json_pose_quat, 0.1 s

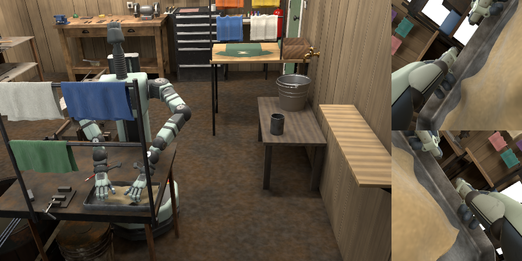R 671 -51 739, 31 3 -95, 94 11 31, 0, tips 54 80 67, 20 67 88, 4 71 93, -11 66 89. L 695 95 736, 29 -12 -95, -87 38 -32, 0, tips 54 -80 67, 20 -68 88, 4 -71 93, -11 -66 89. Base. Camera 1912 309 1724, -88 4 -47, 7 100 -4
{"right": {"position": [0.671, -0.051, 0.739], "rotation": [0.106, 0.658, 0.736, 0.118], "gripper": 0.000, "thumb": [0.054, 0.080, 0.067], "index": [0.020, 0.067, 0.088], "middle": [0.004, 0.071, 0.093], "ring": [-0.011, 0.066, 0.089]}, "left": {"position": [0.695, 0.095, 0.736], "rotation": [0.091, -0.539, 0.827, -0.132], "gripper": 0.000, "thumb": [0.054, -0.080, 0.067], "index": [0.020, -0.068, 0.088], "middle": [0.004, -0.071, 0.093], "ring": [-0.011, -0.066, 0.089]}, "base": [0.000, 0.000, 0.000]}

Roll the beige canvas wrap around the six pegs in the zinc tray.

{"right": {"position": [0.668, -0.050, 0.729], "thumb": [0.054, 0.080, 0.066], "index": [0.020, 0.068, 0.089], "ring": [-0.011, 0.066, 0.088]}, "left": {"position": [0.692, 0.095, 0.727], "thumb": [0.054, -0.081, 0.067]}}
